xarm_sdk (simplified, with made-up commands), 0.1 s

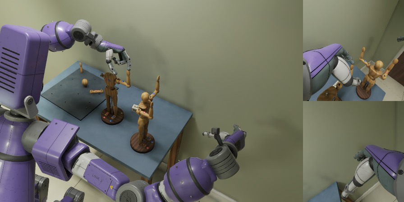R 311 -695 359, 67 47 -57, 57 -82 0, 96, tips 15 -12 123, 21 106 124, 4 106 125, -13 107 122. L 470 -249 369, -41 -50 -76, -77 64 -1, 29, tips 15 -17 124, 17 -77 125, 7 -44 75, -10 -40 66. Base. Camera -340 -616 1094, 68 19 -71, 33 -94 6
right.set_servo_cartesian([310.7, -695.1, 359.2, -179.8, -55.0, 34.6])
right.set_gripper_position(850)
right.move_thumb(15.0, -12.1, 123.1)
right.move_index(21.1, 105.7, 124.2)
right.move_middle(4.0, 106.4, 125.3)
right.move_ring(-12.5, 106.7, 121.6)
left.set_servo_cartesian([470.4, -248.5, 368.6, -179.4, -40.5, -130.1])
left.set_gripper_position(258)
left.move_thumb(15.2, -16.5, 124.0)
left.move_index(16.5, -77.4, 124.9)
left.move_middle(6.5, -43.9, 74.6)
left.move_ring(-9.9, -40.2, 65.5)
base.move(0.0, 0.0, 0.0)

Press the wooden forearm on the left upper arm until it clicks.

right.set_servo_cartesian([311.0, -695.3, 358.9, -179.8, -55.0, 34.5])
right.move_index(21.1, 105.6, 124.3)
right.move_ring(-12.6, 106.7, 121.6)
left.set_servo_cartesian([471.3, -248.4, 355.6, -180.2, -40.3, -129.6])
left.set_gripper_position(261)
left.move_thumb(15.2, -15.9, 124.8)
left.move_index(15.0, -77.4, 126.0)
left.move_middle(6.5, -43.9, 74.7)
left.move_ring(-9.9, -39.5, 65.0)
